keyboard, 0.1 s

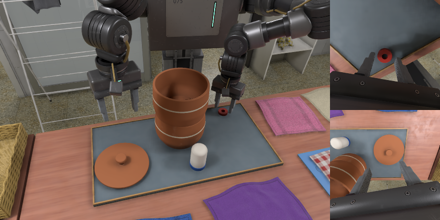R -115 425 465, 0 100 0, -90 0 -44, 68. L 227 650 731, -1 100 0, -83 0 56, 48. Base. Camera 1572, 0 67 74, 100 0 0

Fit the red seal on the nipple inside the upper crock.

L> f4
